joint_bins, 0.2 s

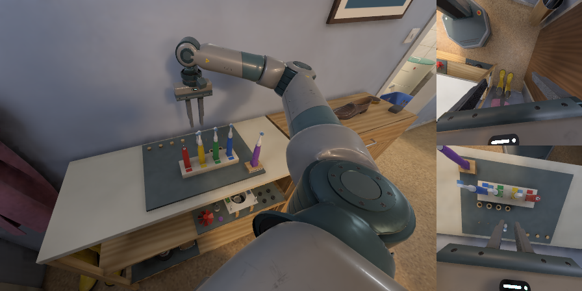R joints 87 59 -75 105 -88 103 -110, 570 -377 189, -1 1 -100, 41 91 0, 29. L joints -17 118 17 113 115 -78 29, 471 479 257, 0 0 -100, 0 100 0, 128. Torso joints 704. Base. Head -44 44. Camera 114 -57 593, 51 -50 -70, -70 -72 0

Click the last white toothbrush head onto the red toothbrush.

118 124 125 109 117 117 112 58 128 128 128 128 128 128 128 255 128 128 128 128 128 128
